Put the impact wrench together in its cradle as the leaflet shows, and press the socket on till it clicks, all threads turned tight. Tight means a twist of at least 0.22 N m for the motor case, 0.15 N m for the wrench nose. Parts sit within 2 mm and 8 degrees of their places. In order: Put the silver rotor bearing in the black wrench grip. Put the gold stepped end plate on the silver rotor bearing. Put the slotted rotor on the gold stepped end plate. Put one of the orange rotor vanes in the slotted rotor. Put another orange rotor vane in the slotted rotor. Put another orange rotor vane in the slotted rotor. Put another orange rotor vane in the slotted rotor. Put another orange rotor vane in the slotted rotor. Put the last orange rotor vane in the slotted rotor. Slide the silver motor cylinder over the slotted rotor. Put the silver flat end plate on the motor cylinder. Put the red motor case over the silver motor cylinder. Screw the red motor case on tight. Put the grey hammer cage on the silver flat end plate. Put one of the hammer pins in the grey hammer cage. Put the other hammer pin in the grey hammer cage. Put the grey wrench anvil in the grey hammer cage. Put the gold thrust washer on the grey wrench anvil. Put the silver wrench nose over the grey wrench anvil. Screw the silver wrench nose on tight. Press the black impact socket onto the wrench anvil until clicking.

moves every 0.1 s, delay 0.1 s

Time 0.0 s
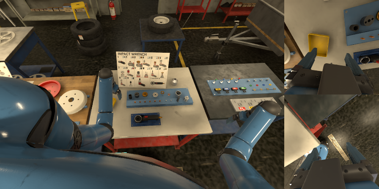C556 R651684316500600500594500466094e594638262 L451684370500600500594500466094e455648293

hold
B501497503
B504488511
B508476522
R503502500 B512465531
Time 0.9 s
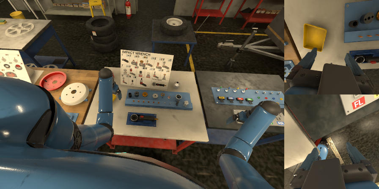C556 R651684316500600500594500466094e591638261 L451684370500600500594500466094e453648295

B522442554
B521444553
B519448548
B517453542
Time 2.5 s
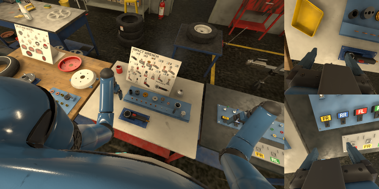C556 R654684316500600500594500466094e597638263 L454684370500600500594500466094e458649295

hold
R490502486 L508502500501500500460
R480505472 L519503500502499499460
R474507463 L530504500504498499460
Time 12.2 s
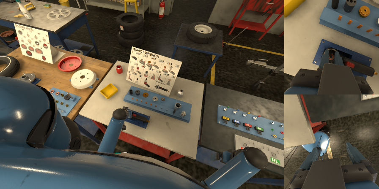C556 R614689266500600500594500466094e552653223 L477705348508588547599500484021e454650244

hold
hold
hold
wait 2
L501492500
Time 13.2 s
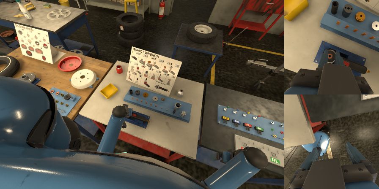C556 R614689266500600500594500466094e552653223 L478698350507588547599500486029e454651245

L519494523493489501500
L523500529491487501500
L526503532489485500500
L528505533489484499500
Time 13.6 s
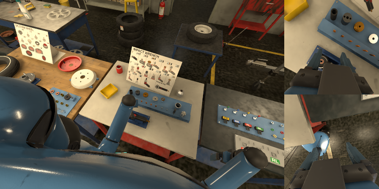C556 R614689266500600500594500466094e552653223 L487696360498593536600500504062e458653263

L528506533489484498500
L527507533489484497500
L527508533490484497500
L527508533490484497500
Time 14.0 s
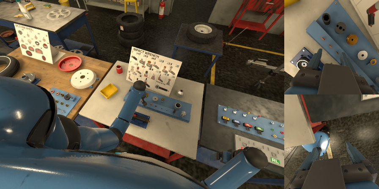C556 R614689266500600500594500466094e552653223 L498698375494598519596500529062e470650288

L526509533490484496500
L524509529492486495500
L520509524494489496500
L515509517495492497500
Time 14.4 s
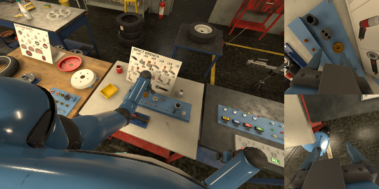C556 R614689265500600500594500466094e552653223 L509702388497600504587500550062e479639310

L510508511497494498500
L505507506
L502506503
L501505501
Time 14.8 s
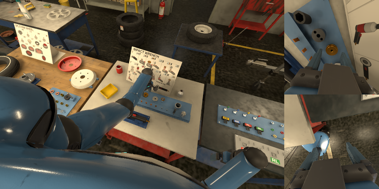C556 R614689266500600500594500466094e552653223 L512705392499600500583501556062e483631320

L501504501
hold
hold
hold
hold
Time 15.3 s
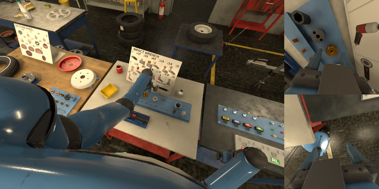C556 R614689266500600500594500466094e552653223 L512706392499600500583500556062e483631320

hold
L501502501
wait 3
L502511501
L502520501
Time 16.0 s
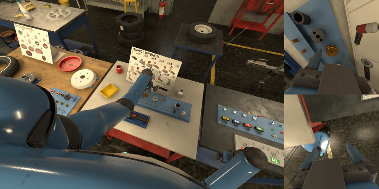C556 R614689266500600500594500466094e552653223 L512706392499600500583500556062e483631320

L501515501
L501506502500500499500
hold
hold
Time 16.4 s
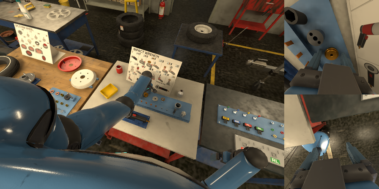C556 R614689266500600500594500466094e552653223 L512711392500600500583500556062e484629322

L502501500500500500460
L502502501500500501460
L502502501500500501460
hold
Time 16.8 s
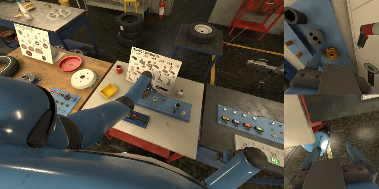C556 R614689266500600500594500466094e552653223 L512711392500600500583500556062e484629322

hold
L501501501500500500460
L501501501500500500490
L501501501499500500490
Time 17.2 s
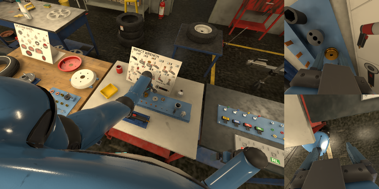C556 R614689266500600500594500466094e552653223 L512711392500600500583500556045e484630322

L501501501499500500490
L501501501500500500500
hold
hold
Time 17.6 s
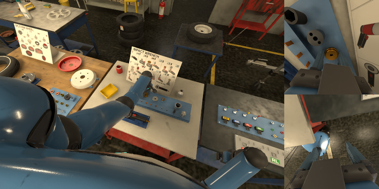C556 R614689266500600500594500466094e552653223 L512711392500600500583500556045e484629322

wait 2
L498488496
L493475490
L486470481
L481471473
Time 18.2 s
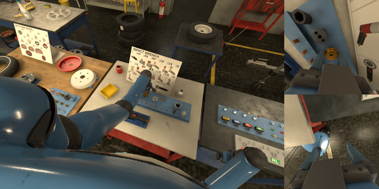C556 R614689265500600500594500466094e552653223 L509704388500600500583500556045e479637313

L475479465
L471486461
L469492459
L469497458
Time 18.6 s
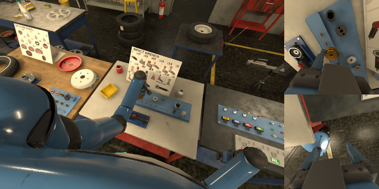C556 R614689266500600500594500466094e552653223 L499695375500600501583499556045e473645301

L470501458
L471503459
L473505463
L478508470
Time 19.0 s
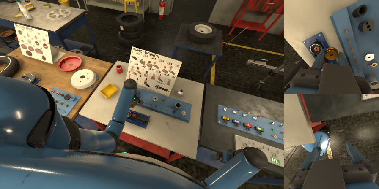C556 R614689266500600500594500466094e552653223 L485694357500600500583499556045e465652282

L485511478
L490513486
L496513494
L500511499
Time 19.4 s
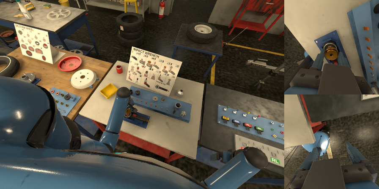C556 R614689266500600500594500466094e552653223 L477699346500600500583500556045e461653270

L501508500
L501506500
L501505501
L501503501
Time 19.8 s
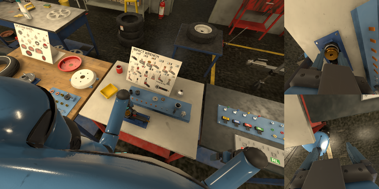C556 R614689266500600500594500466094e552653223 L477702346500600500583500556045e460653269

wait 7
L502501500
hold
L502503500
L501504500
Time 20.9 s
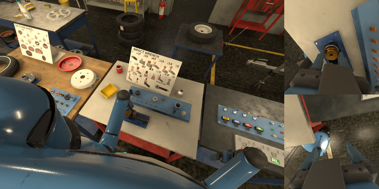C556 R614689266500600500594500466094e552653223 L477703346500600500583500556045e460653269

L501505500
L501506500
hold
L502502501
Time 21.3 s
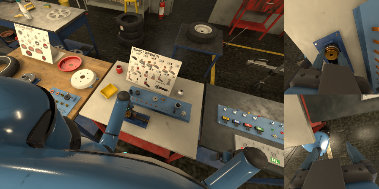C556 R614689266500600500594500466094e552653223 L477706346500600500583500556045e460653268

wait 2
L501500500
L501500500500500500510
L501500500500500500504
hold
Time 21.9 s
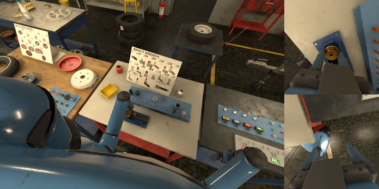C556 R614689266500600500594500466094e552653223 L477706346500600500583500556045e460653268

hold
hold
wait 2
L502500501
hold
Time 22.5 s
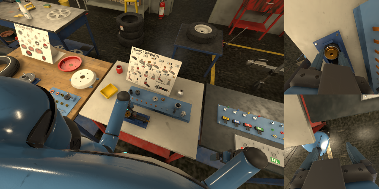C556 R614689266500600500594500466094e552653223 L477705346500600500583500556049e460653268

hold
hold
L501488501
L502476501
L509474500500502500500
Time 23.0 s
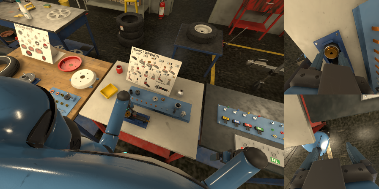C556 R614689266500600500594500466094e552653223 L477703346500600500583500556049e460653269

L517478500500504501500
L529483500501507501500
L540488500502510501500
L549492500502513501500
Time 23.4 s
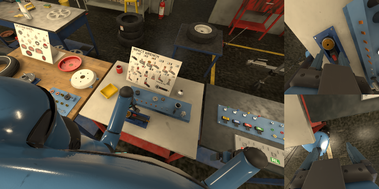C556 R614689266500600500594500466094e552653223 L484693346499600501586500551049e462653272

L556495500502515501500
L560497500503515501500
L560498500503515501500
L560499500503516500500
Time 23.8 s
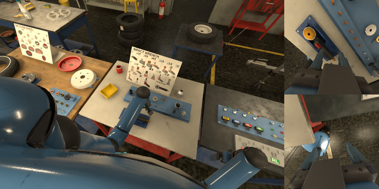C556 R614689266500600500594500466094e552653223 L507690345498600506595500531049e468652278

L559500501503516500500
L560501501503515500500
L560501500503515500500
L560501500503516499500
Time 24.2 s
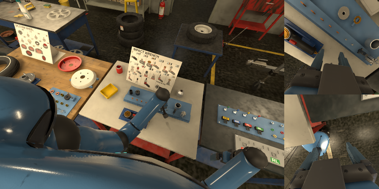C556 R614689266500600500594500466094e552653223 L533689345498599511600501508049e480649285

L560501500503516499500
L559501500503516499500
L559501501503515499500
L552502501502513499500
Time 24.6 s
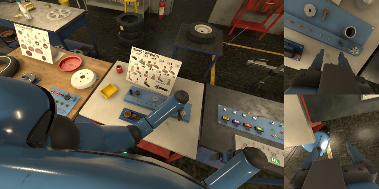C556 R614689266500600500594500466094e552653223 L559689344502599516599501484049e495642290

L544502501502512498500
L533502501502509498500
L522502501501505499500
L511504501500503500500
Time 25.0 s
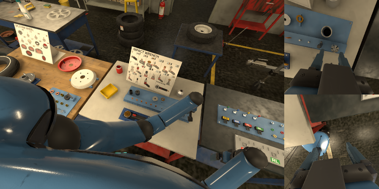C556 R614689266500600500594500466094e552653223 L578689344506598518594500467049e507635293

L504506502
L502506502
L502504502
hold
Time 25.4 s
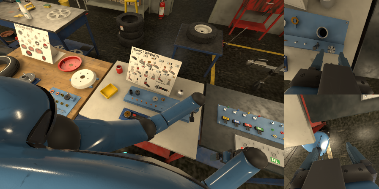C556 R614689266500600500594500466094e552653223 L580690344507598518593500464049e509633294

hold
L502502501
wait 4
L502502501
L502503502
hold
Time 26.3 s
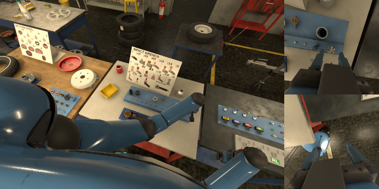C556 R614689266500600500594500466094e552653223 L580690344507598518594500465049e509633294

L502502501
hold
hold
L502515501
L502528500
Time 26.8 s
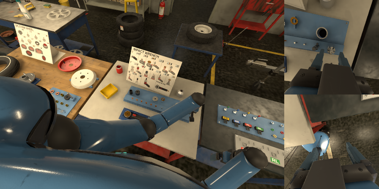C556 R614689266500600500594500466094e552653223 L581691344507598518594500465049e509633294

L502530501
L502524501
L502515501
hold
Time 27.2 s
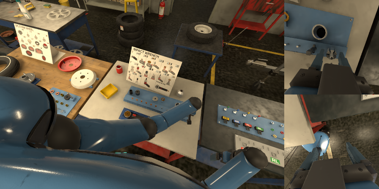C556 R614689266500600500594500466094e552653223 L580702344507598518594500465049e510632294

hold
L501502501500500500460
L501502501500500500460
L502502501500500500460
